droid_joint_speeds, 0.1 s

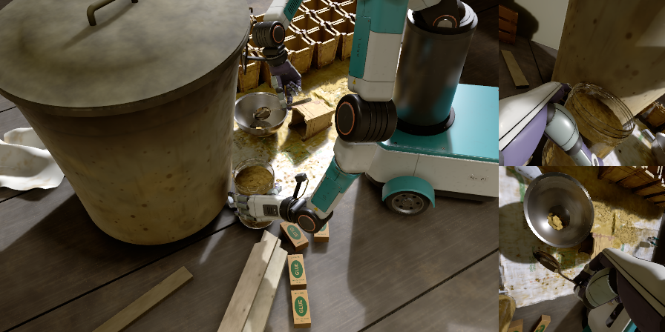R joints 62 27 -87 92 59 -71 154, 380 12 201, -28 70 -66, -19 -72 -67, 0, tips 15 41 121, 24 53 121, 6 55 122, -8 29 64, -17 31 56. L joints 24 36 -56 42 37 53 82, 419 290 126, 42 -80 -43, -88 -47 0, 93, tips 11 16 118, 22 -114 112, 4 -102 123, -12 -97 119, -28 -112 91. Torso joints 6. Camera 184 1193 1204, 18 -67 -72, -98 -22 -4

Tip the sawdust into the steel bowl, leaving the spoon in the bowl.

[-0.18, -0.10, 0.22, 0.09, 0.20, 0.29, 0.15, 1.00, 0.000, 0.000, 0.000, 0.000, 0.000, 0.000, 0.000, 0.000, 0.000, 0.000, 0.000, 0.000, 0.000, 0.000, 0.000, 0.02, -0.02, -0.01, -0.07, -0.01, 0.03, 0.03, 0.00, 0.000, 0.000, 0.000, 0.000, 0.000, 0.000, 0.000, 0.000, 0.000, 0.000, 0.000, 0.000, 0.000, 0.000, 0.000, 0.003]
